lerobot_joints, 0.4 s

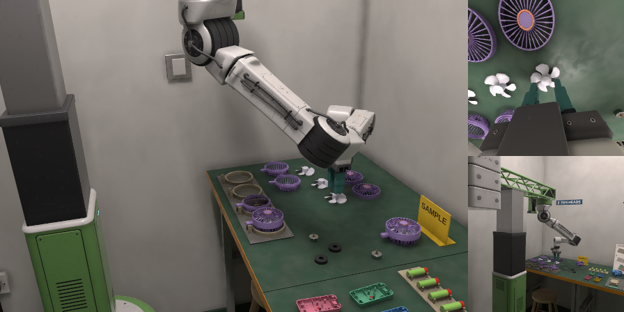R joints 55 56 -103 101 -126 86 -128, 710 50 46, -1 0 -100, -1 -100 0, 34. Torso joints 530. Base. Camera 129 -1095 672, 20 90 -38, 97 -24 -4
{"j1.pos": 54.9, "j2.pos": 55.9, "j3.pos": -102.8, "j4.pos": 100.9, "j5.pos": -125.6, "j6.pos": 86.0, "j7.pos": -128.5, "grip.pos": 36, "t1.pos": 529.7, "forward.pos": 0.0, "left.pos": 0.0, "turn_left.pos": 0.0}

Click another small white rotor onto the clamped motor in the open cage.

{"j1.pos": 54.7, "j2.pos": 55.9, "j3.pos": -102.7, "j4.pos": 100.1, "j5.pos": -125.8, "j6.pos": 85.4, "j7.pos": -128.9, "grip.pos": 36, "t1.pos": 529.7, "forward.pos": 0.1, "left.pos": 0.0, "turn_left.pos": 0.0}
